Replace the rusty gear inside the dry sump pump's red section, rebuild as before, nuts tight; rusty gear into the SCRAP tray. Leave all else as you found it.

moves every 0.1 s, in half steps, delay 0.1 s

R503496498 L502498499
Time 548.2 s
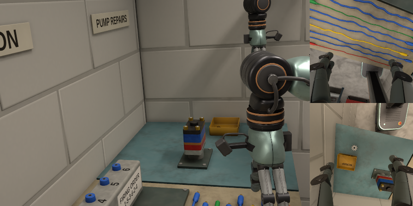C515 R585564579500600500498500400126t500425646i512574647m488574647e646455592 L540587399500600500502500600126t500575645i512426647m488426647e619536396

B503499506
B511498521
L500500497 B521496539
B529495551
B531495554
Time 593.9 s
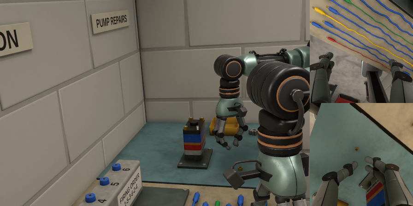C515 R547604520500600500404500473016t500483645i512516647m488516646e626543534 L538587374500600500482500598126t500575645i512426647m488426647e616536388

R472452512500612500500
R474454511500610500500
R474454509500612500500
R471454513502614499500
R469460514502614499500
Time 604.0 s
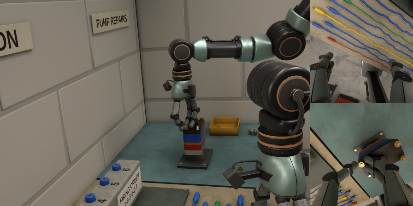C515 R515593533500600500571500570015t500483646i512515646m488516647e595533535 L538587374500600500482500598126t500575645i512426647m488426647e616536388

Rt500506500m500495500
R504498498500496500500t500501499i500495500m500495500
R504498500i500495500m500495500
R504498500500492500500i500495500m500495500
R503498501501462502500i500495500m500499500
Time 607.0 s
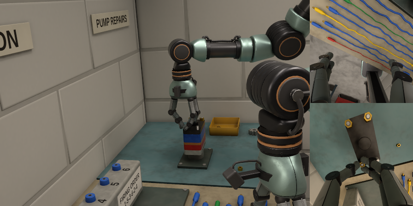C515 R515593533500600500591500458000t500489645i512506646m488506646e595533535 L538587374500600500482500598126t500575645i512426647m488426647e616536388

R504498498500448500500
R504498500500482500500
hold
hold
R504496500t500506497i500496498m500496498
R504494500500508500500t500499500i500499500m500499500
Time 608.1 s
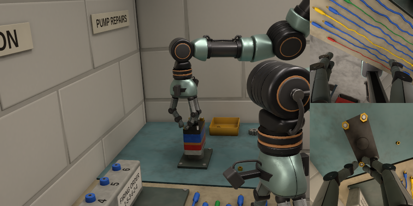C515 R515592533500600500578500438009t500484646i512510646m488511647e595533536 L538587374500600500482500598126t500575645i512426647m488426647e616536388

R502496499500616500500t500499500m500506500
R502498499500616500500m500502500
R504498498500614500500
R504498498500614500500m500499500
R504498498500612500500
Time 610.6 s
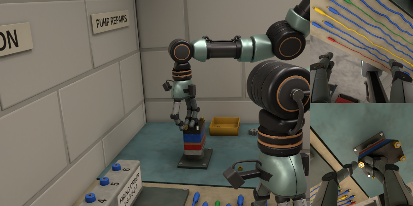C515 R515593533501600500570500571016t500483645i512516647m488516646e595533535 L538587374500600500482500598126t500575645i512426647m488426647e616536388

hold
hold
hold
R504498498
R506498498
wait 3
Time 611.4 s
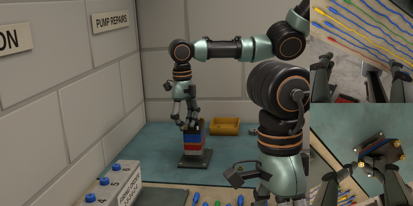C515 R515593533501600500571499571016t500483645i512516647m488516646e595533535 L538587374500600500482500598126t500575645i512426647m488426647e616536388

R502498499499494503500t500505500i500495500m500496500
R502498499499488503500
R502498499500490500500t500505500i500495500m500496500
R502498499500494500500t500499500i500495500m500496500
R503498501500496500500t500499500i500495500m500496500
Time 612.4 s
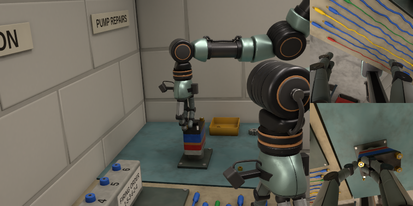C515 R515592533500600500535500594005t500484646i512508647m488506647e595533535 L538587374500600500482500598126t500575645i512426647m488426647e616536388

R504498498500386500500t500513495i500489496m500496497
R504498498500386500500m500495497
R504498498500386500500t500511495i500488495m500494498
R504498500500386500500m500495498
R503498501500388500500t500511495i500487494
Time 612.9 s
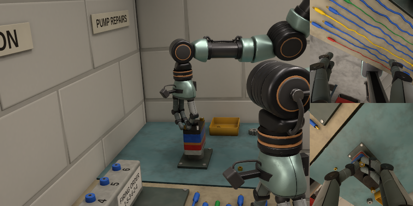C515 R515593533500600500436500577001t500488645i512507647m488505645e596533535 L538587374500600500482500598126t500575645i512426647m488426647e616536388

R502498499500386500500
R502498499499386498500
R502498499499386498500
R504496498500384500500
R504496498500386500500
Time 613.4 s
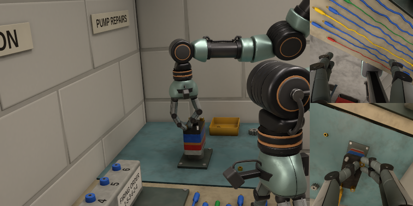C515 R515593533500600500402500481000t500488645i512507647m488505645e595533535 L538587374500600500482500598126t500575645i512426647m488426647e616536388

R504498498500388500500
R504498498500388500500
R504496498500386500500
R504496498500384500500
R504498498500386500500
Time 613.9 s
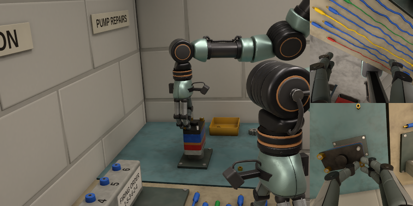C515 R515593533500600500469500405000t500488645i512506646m488505645e595533536 L538587374500600500482500598126t500575645i512426647m488426647e616536388

R504498498500386500500
R504496498500384500500
R504496498500386500500
R504498498500386500500
R504498498500388500500
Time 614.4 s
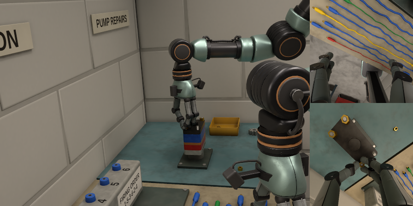C515 R515593533500600500567500426000t500488645i512506646m488505645e595533536 L538587374500600500482500598126t500575645i512426647m488426647e616536388

R504496498500398500500
R504498498500414500500
R504498498500448500500
R504496500501482502500
hold
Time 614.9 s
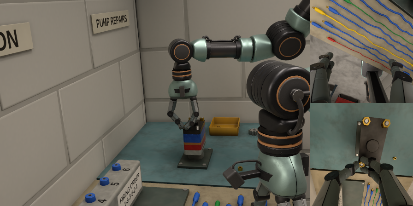C515 R515592533500600499599500489000t500488645i512506646m488504645e595533535 L538587374500600500482500598126t500575645i512426647m488426647e616536388

R504498500
Rt500509496i500491496m500497499
R504496500502502499500t500503499i500497499m500499500
R504494500502510499500t500499500i500501500m500501500
R504494500500538500500t500498500i500502500m500502500
R503494501500570500500t500497500i500504500m500504500
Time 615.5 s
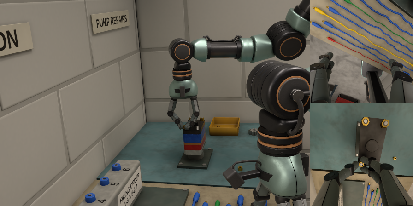C515 R515592533500600500599500483003t500486645i512507647m488505645e595533535 L538587374500600500482500598126t500575645i512426647m488426647e616536388

R503494501500594500500t500497500i500505500m500504500
R502496499500608500500t500496500i500509500m500508501
R502498499500614500500i500507500m500509501
R502498499500616500500t500501500m500506501
R502498499501614502500m500502500
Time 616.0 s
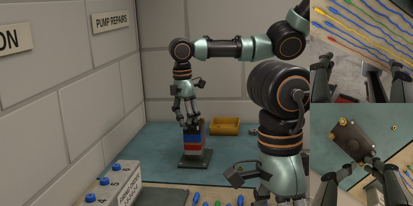C515 R515592533500600500546500411017t500481646i512515647m488515646e595533536 L538587374500600500482500598126t500575645i512426647m488426647e616536388

R504496500501614502500
R504496500500616500500
R504498500500614500500
R502498499500614500500
R504498498500612500500
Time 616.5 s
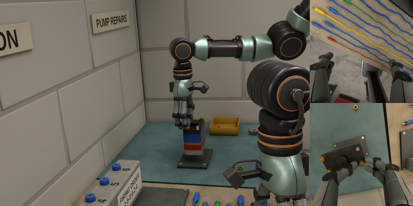C515 R516592533500600500445500417016t500483646i512516647m488516646e595533536 L538587374500600500482500598126t500575645i512426647m488426647e616536388

R504498498500616500500
R504498498500614500500
R502498499500612500500
R501498497500614500500
R501496497500614500500
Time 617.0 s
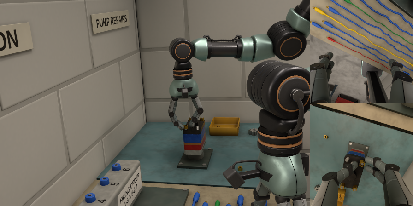C515 R516592533500600500400500508016t500483646i512516647m488516646e595533536 L538587374500600500482500598126t500575645i512426647m488426647e616536388

R502496499501616502500
R502498499501612502500
R504498498500614500500
R502498499500614500500
R502498499500614500500
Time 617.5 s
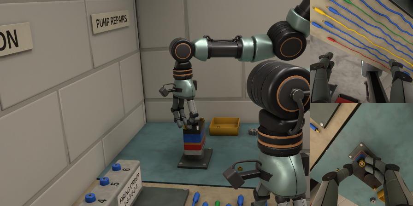C515 R515592533500600500458500591016t500483646i512516647m488516646e595533536 L538587374500600500482500598126t500575645i512426647m488426647e616536388

R502498499500616500500
R502496499500612500500
R502496499500602500500
R502498499500588500500
R502500499500558500500
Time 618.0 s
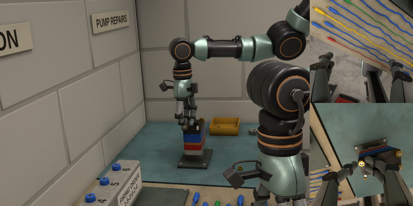C515 R515592532500600500554500584016t500483646i512516647m488516646e595533536 L538587374500600500482500598126t500575645i512426647m488426647e616536388

R502502499500530500500
R502502499500512500500
hold
hold
Rt500504500i500496500m500496500
R502496499501498502500t500505500i500495500
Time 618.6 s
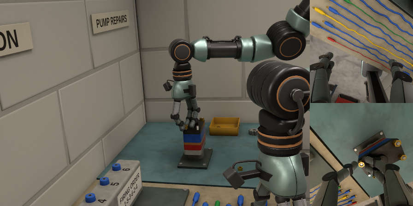C515 R515593533500600499571500571016t500483646i512516647m488516646e595533535 L538587374500600500482500598126t500575645i512426647m488426647e616536388

R502496499501496502500t500505500i500495500m500496500
R503498501500496500500i500495500m500496500
Rt500500499i500495500m500496500
R504498500502492499500i500495500m500496500
R504498500502462499500i500494500m500495500
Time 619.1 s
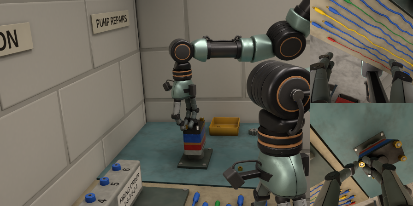C515 R515592533500600500569500572006t500487646i512510647m488510646e595533535 L538587374500600500482500598126t500575645i512426647m488426647e616536388

R504498498500428500500m500495500
R504498498498404501500t500504499i500498498m500499499
R504498498498394501500t500509497i500495497m500497498
R504498498500388500500t500513494i500491495m500494496
R504496498500386500500t500512495i500490495
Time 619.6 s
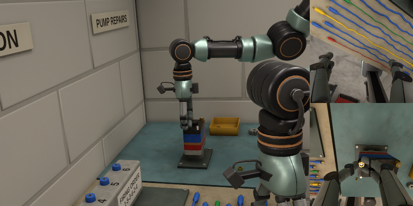C515 R515593533500600500509500600003t500487645i512508647m488506646e595533536 L538587374500600500482500598126t500575645i512426647m488426647e616536388

R504496500500384500500t500512495i500489495m500494497
R503496501500384500500
R503496501500384500500
R503496501500384500500
R502496499500386500500
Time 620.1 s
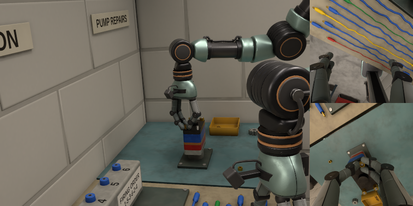C515 R515593533500600500417500555000t500489645i512507646m488505645e595533535 L538587374500600500482500598126t500575645i512426647m488426647e616536388

R502496499500386500500
R502496499500384500500
R502496499500384500500
R502496499500386500500
R504496498500386500500
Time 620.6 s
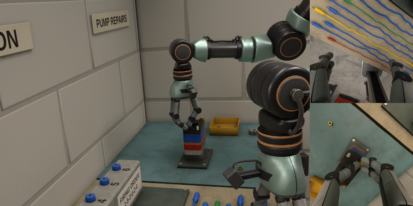C515 R515593533500600500412500453000t500489645i512507646m488505645e595533536 L538587374500600500482500598126t500575645i512426647m488426647e616536388

R504496498500384500500t500509496m500495498
R504496498500384500500t500511495i500489495m500494498
R504496498500382500500
R504496498500386500500
R504496498499384498500
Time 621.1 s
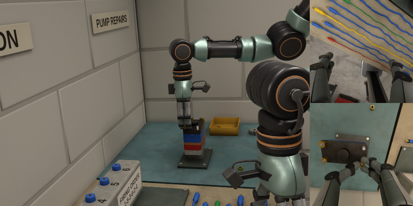C515 R515592533500600500498500400000t500489645i512507646m488505645e595533536 L538587374500600500482500598126t500575645i512426647m488426647e616536388

R504496498500384500500
R506496498500384500500
R506496498500386500500
R506496498500398500500
R506496498500414500500
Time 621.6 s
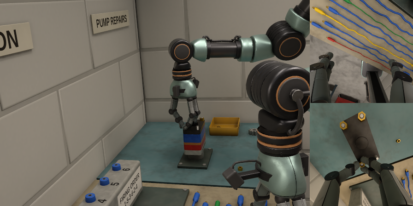C515 R515592533500600500587500450000t500488645i512506646m488505645e595533536 L538587374500600500482500598126t500575645i512426647m488426647e616536388

R506496498502446499500
hold
hold
hold
Rt500506498i500495498m500498499
R506494499500508500500t500499500i500499500m500499500
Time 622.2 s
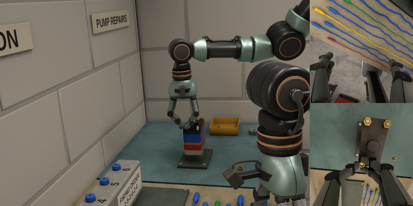C515 R515592533500600500599500490000t500488645i512506646m488505645e595533535 L538587374500600500482500598126t500575645i512426647m488426647e616536388

R504494500500538500500t500499500i500502500m500502500
R504494500500572500500t500498500i500503500m500503500
R504496500500596500500t500497500i500504500m500504500
R503498501500608500500t500496499i500508500m500508500
R503498501501614502500t500496499i500507500m500508500
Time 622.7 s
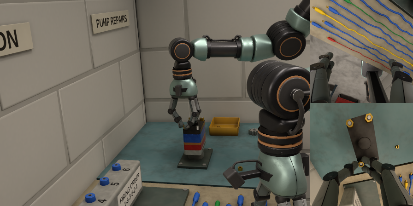C515 R515592533500600500584500446008t500484646i512509647m488508646e595533536 L538587374500600500482500598126t500575645i512426647m488426647e616536388

R503496501501616502500t500498500
R504498500500614500500t500501501i500502500m500503501
R504498498500612500500
R502498499500614500500t500502500
R502498499500616500500
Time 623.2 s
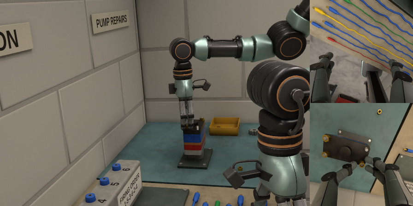C515 R515592533500600500495500400017t500482646i512516647m488516647e596533536 L538587374500600500482500598126t500575645i512426647m488426647e616536388

R504496498500614500500
R504496498500616500500
R504498498500614500500
R502498499500614500500
R502498499500614500500
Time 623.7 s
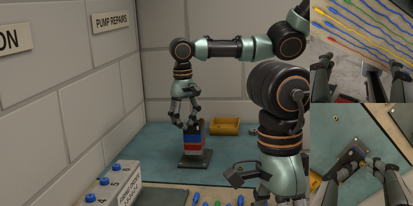C515 R516592533500600500410500456016t500483645i512516647m488516647e595533536 L538587374500600500482500598126t500575645i512426647m488426647e616536388

R502498499501614502500
R504498498501616502500
R503498497500616500500
R502496499500612500500
R502496499500614500500
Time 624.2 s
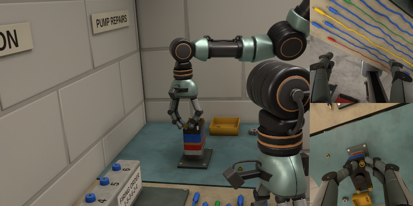C515 R516592533500600500418500557016t500483645i512516647m488516647e596533536 L538587374500600500482500598126t500575645i512426647m488426647e616536388

R502498499500616500500
R502498499500614500500
R502498499500612500500
R502496499500610500500
R502496499500604500500
